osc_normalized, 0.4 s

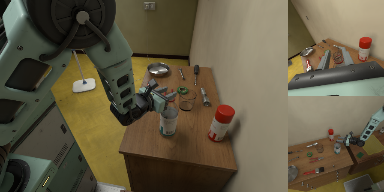R 600 311 279, 58 78 -21, 80 -60 -1, 38. Camera 607 -199 679, -16 75 -64, 98 19 -3

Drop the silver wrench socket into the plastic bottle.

[-0.035, -0.028, 0.030, 0.000, 0.000, 0.000, 0.32]
